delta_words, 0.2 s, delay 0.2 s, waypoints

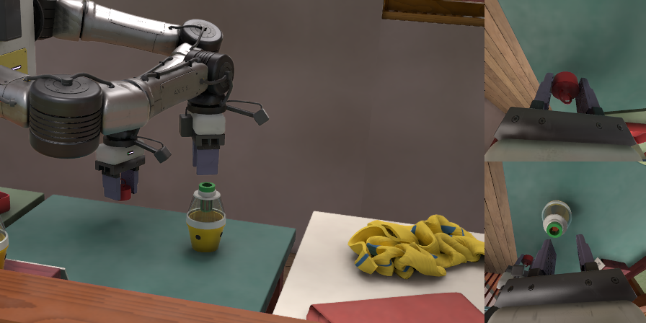R -48 437 1274, 0 100 0, 21 0 -98, 37. L -228 553 1423, 0 100 0, -56 0 -83, 40. Base. Camera 616, 2 32 95, 100 -5 0

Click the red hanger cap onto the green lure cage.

R left 17 up 17 near 82 tipaway 0 open 23 L right 43 up 77 near 26 ccw 13 close 1 B500500500
